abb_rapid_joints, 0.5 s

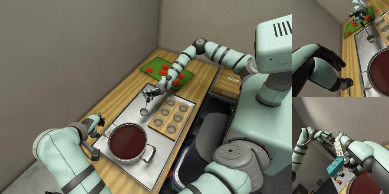R joints 97 41 -102 98 59 45 94, 442 117 254, -58 81 9, 81 58 10, 0, tips 54 80 67, 19 38 47, 4 38 45. L joints 59 83 -21 83 153 -98 -19, 521 358 308, 11 -14 -98, -37 91 -17, 27, tips 12 -19 105, 17 -58 105, 4 -59 105. Torso joints 203. Base. Camera 238 466 772, 36 -54 -76, -84 -54 -2
T_ROB_R: MoveAbsJ [97.3,41.0,-102.2,98.0,58.6,45.1,94.2], vmax, fine, tool0;
T_ROB_R: g_MoveTo 0.0;
T_ROB_R: Set_thumb [54.2,79.9,66.7];
T_ROB_R: Set_index [19.2,38.2,47.1];
T_ROB_R: Set_middle [4.4,37.6,44.9];
T_ROB_L: MoveAbsJ [58.8,83.1,-21.4,83.5,152.5,-98.2,-19.4], vmax, fine, tool0;
T_ROB_L: g_MoveTo 26.6;
T_ROB_L: Set_thumb [12.4,-19.5,104.8];
T_ROB_L: Set_index [17.5,-58.5,105.4];
T_ROB_L: Set_middle [3.6,-58.8,105.1];
Set_torso [202.6];
Set_base [0.0,0.0,0.0];

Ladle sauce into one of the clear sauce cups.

T_ROB_R: MoveAbsJ [103.1,25.1,-107.2,80.2,43.0,60.6,108.4], vmax, fine, tool0;
T_ROB_R: Set_thumb [54.1,79.9,66.8];
T_ROB_R: Set_index [18.9,40.2,47.1];
T_ROB_R: Set_middle [4.4,39.4,44.1];
T_ROB_L: MoveAbsJ [58.9,83.2,-21.4,83.5,152.6,-98.2,-19.3], vmax, fine, tool0;
T_ROB_L: g_MoveTo 26.2;
T_ROB_L: Set_thumb [12.4,-19.6,104.8];
T_ROB_L: Set_index [16.8,-58.4,105.2];
T_ROB_L: Set_middle [3.6,-58.9,105.1];
Set_torso [201.7];
Set_base [0.1,0.0,0.0];
